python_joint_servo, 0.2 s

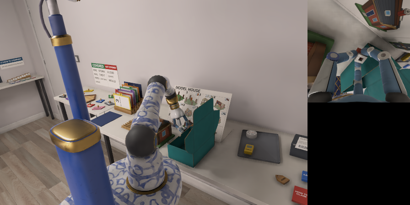R joints -28 67 -1 57 -18 69 121, 592 202 856, -3 -35 -94, 9 -93 35, 14, tips 0 -12 143, 16 6 145, -15 6 145. Torso joints 581. Base. Camera -365 -490 1548, 67 64 -38, 66 -75 -10
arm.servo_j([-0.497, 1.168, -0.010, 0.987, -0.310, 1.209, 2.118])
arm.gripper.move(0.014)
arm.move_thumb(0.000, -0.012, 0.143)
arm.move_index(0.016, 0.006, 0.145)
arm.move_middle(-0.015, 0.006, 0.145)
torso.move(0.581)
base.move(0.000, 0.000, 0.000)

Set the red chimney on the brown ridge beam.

arm.servo_j([-0.502, 1.190, -0.009, 0.900, -0.303, 1.275, 2.102])
arm.gripper.move(0.000)
arm.move_thumb(0.000, -0.010, 0.142)
arm.move_index(0.002, 0.003, 0.139)
arm.move_middle(-0.001, 0.004, 0.139)
